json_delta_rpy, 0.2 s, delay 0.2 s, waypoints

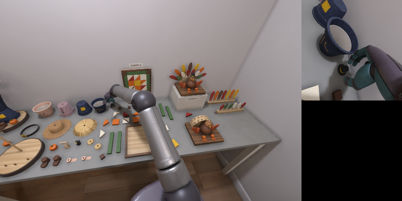R 799 197 66, 21 -9 -97, 77 63 11, 36, tips 15 20 124, 23 70 125, 6 73 125, -10 40 66, -22 39 60. Base. Head -20 40. Camera 23 126 681, 72 -26 -64, -33 -94 0

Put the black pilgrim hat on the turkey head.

{"arm": {"position": {"x": 20.0, "y": 8.0, "z": -19.6}, "rotation": {"roll": 0.2, "pitch": -1.2, "yaw": -3.9}, "grip": 0.39, "thumb": {"thumb_x": 0.1, "thumb_y": -0.1, "thumb_z": 0.0}, "index": {"index_x": 0.6, "index_y": 2.5, "index_z": 0.2}, "middle": {"middle_x": 0.1, "middle_y": 0.8, "middle_z": -0.1}, "ring": {"ring_x": 0.2, "ring_y": 0.1, "ring_z": -0.1}, "little": {"little_x": -0.2, "little_y": 0.0, "little_z": -0.6}}, "base": {"forward": -0.2, "left": -0.3, "turn_left": 0.0}, "head": {"pan": 0.2, "tilt": 0.1}}
